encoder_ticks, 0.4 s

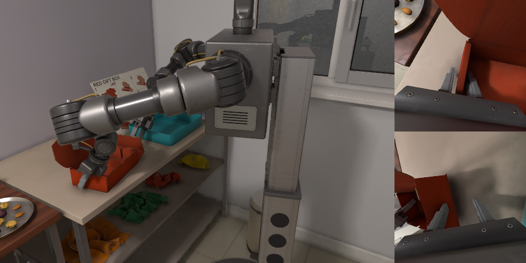R joints 82 44 -117 107 -25 -16 -29, 527 -188 50, 33 46 -82, -8 -86 -51, 58. L joints 77 20 -108 95 -58 -45 -29, 587 136 27, 53 1 -85, -10 -99 -8, 26. Torso joints 822. Base. Camera -32 982 649, 20 -89 -40, -98 -22 -1
2976,2552,721,3270,1767,1869,1715,58,2920,2274,825,3123,1393,1539,1719,26,822,0,0,2048

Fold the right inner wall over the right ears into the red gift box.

2935,2530,756,3349,1848,1675,1716,62,2894,2280,790,3131,1484,1460,1674,26,820,0,0,2048
